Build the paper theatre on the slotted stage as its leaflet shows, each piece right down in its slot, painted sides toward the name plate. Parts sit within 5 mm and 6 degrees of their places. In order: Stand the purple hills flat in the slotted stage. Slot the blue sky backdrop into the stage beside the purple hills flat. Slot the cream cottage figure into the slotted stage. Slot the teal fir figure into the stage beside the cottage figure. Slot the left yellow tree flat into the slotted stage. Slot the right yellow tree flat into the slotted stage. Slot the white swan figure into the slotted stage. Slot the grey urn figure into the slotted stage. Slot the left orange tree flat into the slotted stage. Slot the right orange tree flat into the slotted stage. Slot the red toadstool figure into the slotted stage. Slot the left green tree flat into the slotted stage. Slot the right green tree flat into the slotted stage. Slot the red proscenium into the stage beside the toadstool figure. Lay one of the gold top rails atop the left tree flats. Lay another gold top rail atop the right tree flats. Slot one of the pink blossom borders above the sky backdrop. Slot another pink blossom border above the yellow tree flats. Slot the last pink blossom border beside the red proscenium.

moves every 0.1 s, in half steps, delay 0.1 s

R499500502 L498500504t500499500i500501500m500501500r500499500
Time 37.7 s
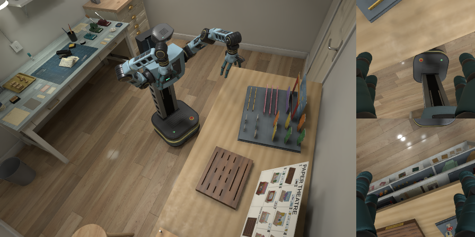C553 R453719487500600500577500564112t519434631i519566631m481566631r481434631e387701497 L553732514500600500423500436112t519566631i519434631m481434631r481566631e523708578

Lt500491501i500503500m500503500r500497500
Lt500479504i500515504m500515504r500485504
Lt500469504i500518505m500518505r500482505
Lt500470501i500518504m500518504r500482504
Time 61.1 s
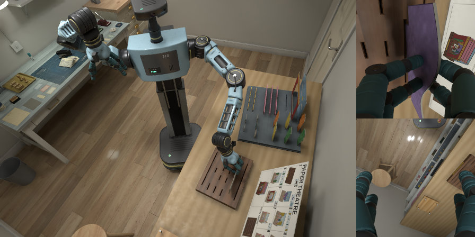C553 R407635417500600500600500506112t519434631i519566631m481566631r481434631e359617464 L537766359532591472581459459000t519516631i519503624m481503625r481517631e544685441

L502502505497504501500
L503506508497506503500
L503506508497506503500
hold
hold
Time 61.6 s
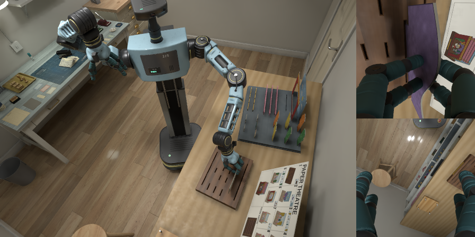C553 R407635417500600500600500506112t519434631i519566631m481566631r481434631e359617464 L537767360530591470581459458000t519516631i519503624m481503625r481517631e546685442

hold
hold
L499500502
L498504504
L498510504
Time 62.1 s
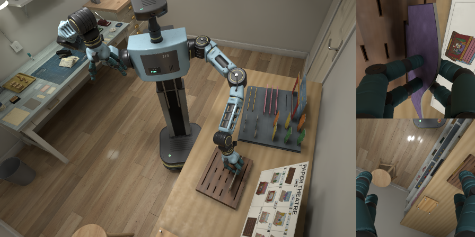C553 R407635417500600500600500506112t519434631i519566631m481566631r481434631e359617464 L537767360530591470581459457000t519516631i519503624m481503625r481517631e546685442

L498512504
L498512504498500499500
L501508507
L504506510
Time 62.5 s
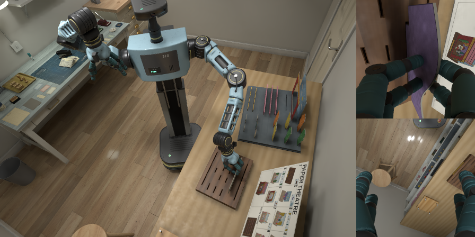C553 R407635417500600500600500506112t519434631i519566631m481566631r481434631e359617464 L537770360530590470581459458000t519516631i519503624m481503625r481517631e545686442

L504502510500500500500
L501502507503500499500
L499502502505500498500
L497504501508500497500
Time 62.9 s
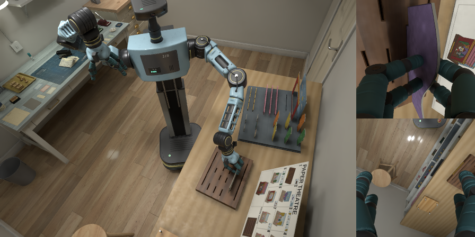C553 R407635417500600500600500506112t519434631i519566631m481566631r481434631e359617464 L538770361530590470581459457000t519516631i519503624m481504625r481517631e546686442

L497506501508500497500
L500508500506500496500
L498508499506500496500
L498510499
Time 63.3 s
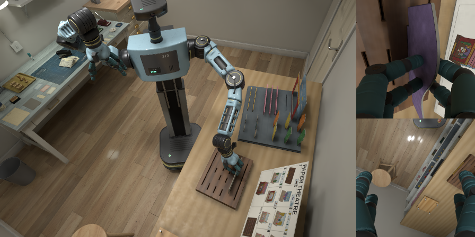C553 R407635417500600500600500506112t519434631i519566631m481566631r481434631e359617464 L537771360532591473580459456000t519516631i519503624m481504625r481517631e543687441

L498510499
L496510498
hold
hold
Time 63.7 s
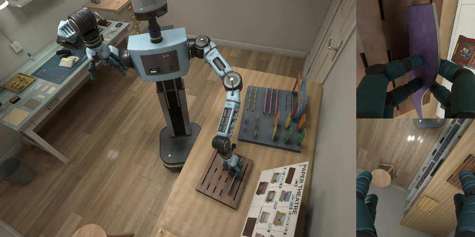C553 R407635417500600500600500506112t519434631i519566631m481566631r481434631e359617464 L537773360533591475579459455000t519516631i519503624m481503625r481517631e541689440

hold
hold
Lt500507500i500492504m500492504r500505500
Lt500508500
Lt500507499i500492504m500492504
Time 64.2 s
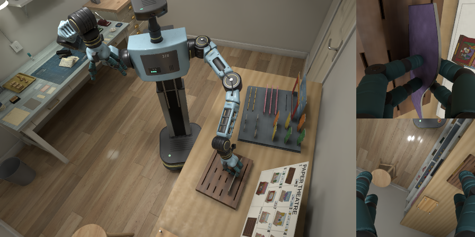C553 R407635417500600500600500506112t519434631i519566631m481566631r481434631e359617464 L537774360533591475579459455002t519518631i519500625m481501626r481519631e540689439

Lt500503500i500492504m500492504
Lt500499500m500492503
Lr500499500
Li500497502r500499500
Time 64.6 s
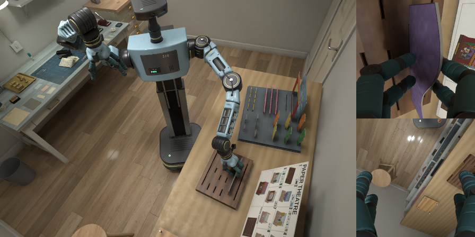C553 R407635417500600500600500506112t519434631i519566631m481566631r481434631e359617464 L537774360533591475579459455014t519522631i519492629m481492630r481522631e540689439

hold
Li500498501
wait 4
L500498504
hold
hold
hold
L501486503
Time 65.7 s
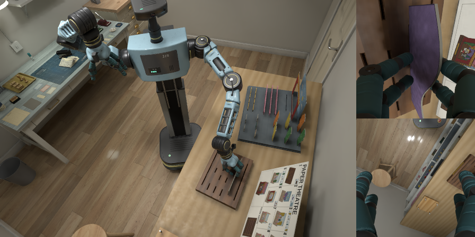C553 R407635417500600500600500506112t519434631i519566631m481566631r481434631e359617464 L537774360533591475579459455016t519522631i519489631m481489631r481521631e540689439

L501472503
L499450502
L502432505
L510418517502500501500
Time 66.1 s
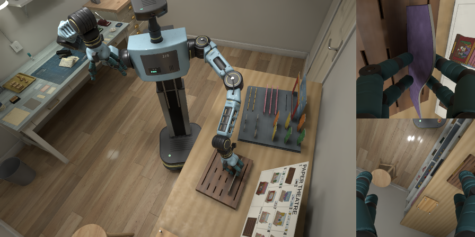C553 R407635417500600500600500506112t519434631i519566631m481566631r481434631e359617464 L537770360533591474579459455016t519521631i519489631m481489631r481521631e542687440

L524410531503498503500e550446525
L545412553504498506500
L564420571506496507500
L579434586507496509500
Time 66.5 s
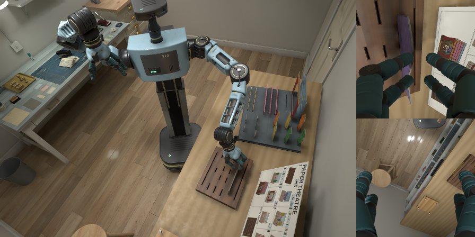C553 R407635417500600500600500506112t519434631i519566631m481566631r481434631e359617464 L540756363532592475580460455016t519521631i519489631m481489631r481521631e550679444

L590446593507494509500
L597458596509494510500
L600466594509494510500
L602472595510494513500
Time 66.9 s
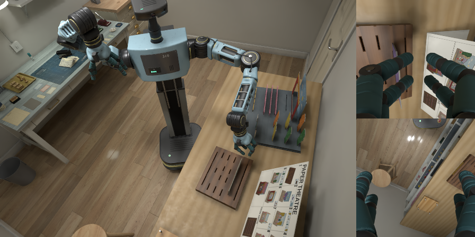C553 R407635417500600500600500506112t519434631i519566631m481566631r481434631e359617464 L554747377528594479583466456016t519521631i519489631m481489631r481521631e564674459

L604478594510494513500
L606484595510492513500
L606486595508492512500
L606486595508494512500
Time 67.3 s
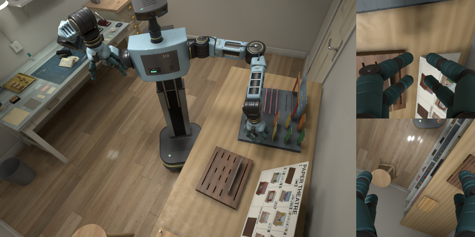C553 R407635417500600500600500506112t519434631i519566631m481566631r481434631e359617464 L571743392521596484587474457016t519521631i519489631m481489631r481521631e573673475

L606486595507494509500
L605486592507494509500
L602486589507494509500
L590488582506496507500
